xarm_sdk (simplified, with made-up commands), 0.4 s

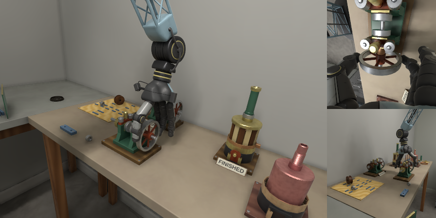R 568 -223 949, -24 5 -97, 95 -20 -24, 102, tips 0 -66 176, 30 101 174, 0 59 178, -30 95 176. Base. Camera 68 -464 1253, 87 35 -36, 40 -91 9
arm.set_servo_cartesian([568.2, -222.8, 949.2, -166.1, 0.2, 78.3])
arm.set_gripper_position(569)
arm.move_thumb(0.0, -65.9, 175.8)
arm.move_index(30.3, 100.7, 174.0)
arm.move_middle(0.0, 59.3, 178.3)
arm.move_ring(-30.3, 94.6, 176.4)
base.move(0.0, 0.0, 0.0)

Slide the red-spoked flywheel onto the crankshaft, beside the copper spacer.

arm.set_servo_cartesian([568.5, -221.9, 951.0, -166.0, 0.1, 78.3])
arm.set_gripper_position(587)
arm.move_thumb(0.0, -68.0, 175.7)
arm.move_index(30.3, 101.4, 173.9)
arm.move_middle(0.0, 59.9, 178.8)
arm.move_ring(-30.3, 94.8, 176.2)
base.move(0.1, 0.0, 0.0)
